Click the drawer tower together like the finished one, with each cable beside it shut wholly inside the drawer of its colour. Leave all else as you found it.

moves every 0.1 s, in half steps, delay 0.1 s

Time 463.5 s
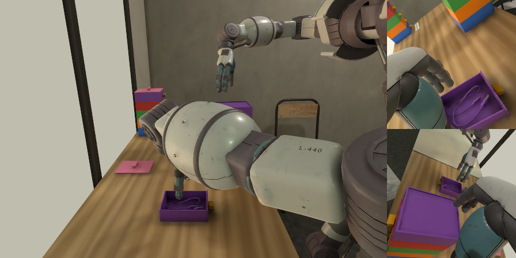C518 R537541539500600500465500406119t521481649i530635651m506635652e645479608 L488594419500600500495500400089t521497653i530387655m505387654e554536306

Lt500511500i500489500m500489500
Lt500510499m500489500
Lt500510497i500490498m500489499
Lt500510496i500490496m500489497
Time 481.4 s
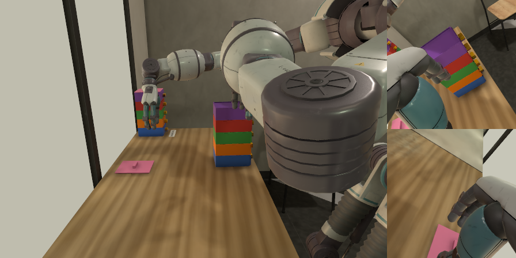C518 R452579523502600500490501401057t522519653i530596655m506597654e556513575 L541549456500600499501499400119t522518649i529370653m505364651e535522320

R420578488501494503500e422530398
R423578489501494503500
R431566492503496503500
R446550492504496501500
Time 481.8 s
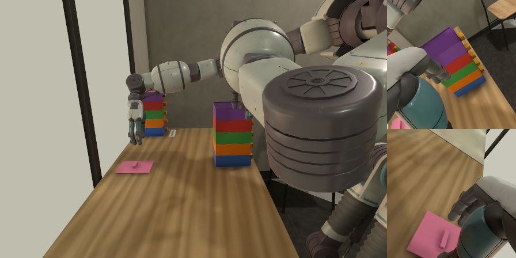C518 R435595520502600499495500400061t521518653i530598655m506599654e539519553 L541549456500600499501499400119t522518649i529370653m505364651e535522320

R472526497504498501500
R491510501
R499502508
hold
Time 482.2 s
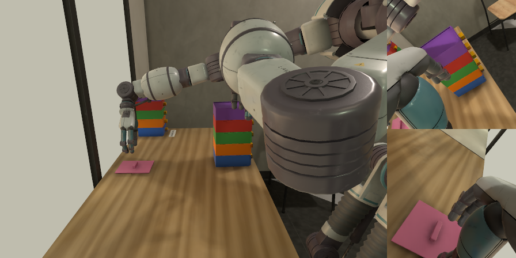C518 R428601519502600501496501400061t521518653i530598655m506599654e530521537 L540549456500600499501499400119t522518649i529370653m505364651e535522320

hold
hold
hold
hold
